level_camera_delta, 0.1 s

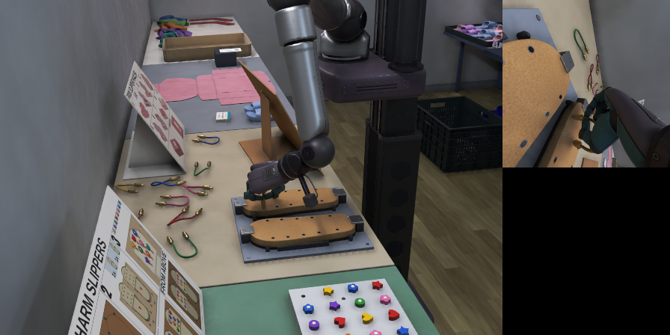R -1 632 1189, -8 77 64, -99 0 -13, 0, tips 18 36 106, 19 54 108, 7 43 71, -10 40 63, -21 39 57. Base. Camera 689, -2 42 91, 100 4 0

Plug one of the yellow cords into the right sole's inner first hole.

R501506502500500500500t501506497i501493496m500500497r500500499l500501499 B500500500
